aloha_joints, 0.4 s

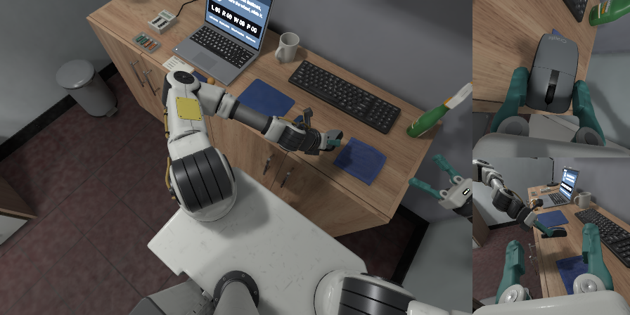R joints 72 59 47 108 -139 -71 -146, 434 -197 256, 21 98 -7, 97 -19 15, 72. L joints 62 100 65 132 -162 45 -62, 453 31 106, 66 -43 -62, 7 -78 63, 53. Torso joints 713. Camera -11 36 792, 32 25 -91, 62 -78 0
[1.089, 1.737, 1.127, 2.297, -2.820, 0.778, -1.085, 0.74, 1.254, 1.027, 0.822, 1.878, -2.418, -1.231, -2.546, 1.00, 0.713]

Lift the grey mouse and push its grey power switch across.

[1.216, 1.854, 1.147, 2.311, -2.772, 0.611, -1.008, 0.61, 1.254, 1.027, 0.822, 1.879, -2.418, -1.231, -2.546, 1.00, 0.714]
